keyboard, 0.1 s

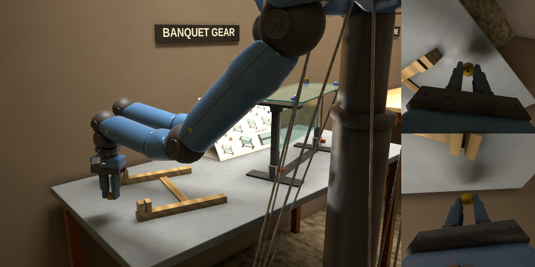R -364 431 1357, -35 88 32, -66 1 -75, 26. L -285 453 1025, 0 100 0, -96 0 28, 25. Base. Camera 532, -1 25 97, 100 2 0

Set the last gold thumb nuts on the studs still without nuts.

R> d12 r11 w17 q3 x26 L> d1 r11 w7 q2 x25
